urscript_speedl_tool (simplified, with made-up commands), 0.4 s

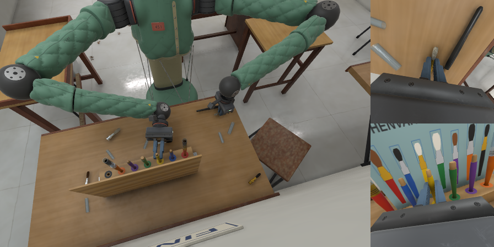R -114 699 207, 0 3 -100, -100 0 0, 14. L 183 794 470, 0 100 0, -34 0 94, 8. Base. Camera 807, 0 89 45, 100 0 0

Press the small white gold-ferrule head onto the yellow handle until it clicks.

right: speedl(in_tool([0.000, 0.000, 0.000, 0.00, 0.00, 0.00]), a=5)
right: rq_move(182)
left: speedl(in_tool([0.000, 0.000, 0.000, 0.00, 0.00, 0.00]), a=5)
left: rq_move(255)
set_base([0.000, 0.000, 0.000])
